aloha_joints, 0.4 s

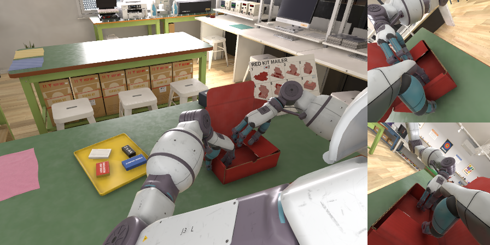R joints 43 31 -18 103 82 -76 -64, 649 -121 91, 16 30 -94, 4 95 31, 45, tips 22 27 152, 30 92 155, 5 93 154. L joints 63 31 -53 99 69 -70 -49, 649 10 26, 13 3 -99, 7 100 4, 50, tips 21 -23 153, 30 -93 155, 6 -93 154. Torso joints 466. Base. Camera 54 486 685, 75 -41 -53, -48 -88 -1
[1.093, 0.542, -0.918, 1.723, 1.200, -1.214, -0.863, 0.42, 0.021, -0.023, 0.153, 0.030, -0.093, 0.155, 0.006, -0.093, 0.154, 0.758, 0.537, -0.313, 1.791, 1.427, -1.328, -1.116, 0.38, 0.022, 0.027, 0.152, 0.030, 0.092, 0.155, 0.005, 0.093, 0.154, 0.466, 0.000, 0.000, 0.000]

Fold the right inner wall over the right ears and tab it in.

[1.094, 0.538, -0.927, 1.719, 1.185, -1.217, -0.860, 0.44, 0.021, -0.023, 0.153, 0.030, -0.098, 0.156, 0.006, -0.093, 0.154, 0.753, 0.556, -0.269, 1.802, 1.492, -1.342, -1.128, 0.49, 0.022, 0.017, 0.153, 0.030, 0.097, 0.155, 0.005, 0.097, 0.154, 0.466, 0.000, 0.000, 0.000]
